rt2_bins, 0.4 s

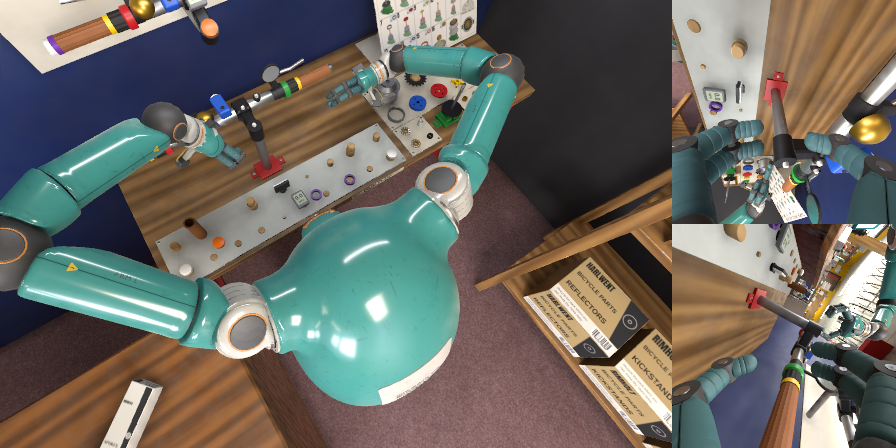R 489 -224 146, 4 97 -22, -48 22 85, 55, tips 0 -36 134, 12 35 135, -12 35 135. L 460 86 211, 23 -37 -90, 97 21 16, 39, tips 0 29 129, 12 -27 131, -12 -27 131. Base. Camera -67 134 932, 28 -21 -94, -54 -84 3

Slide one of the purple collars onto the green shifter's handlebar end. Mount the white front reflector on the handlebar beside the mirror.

0 97 134 110 75 98 178 144 128 128 128 128 128 128 128 128 128 95 108 69 116 136 111 183 128 127 127 128 129 128 128 128 128 128 128 128
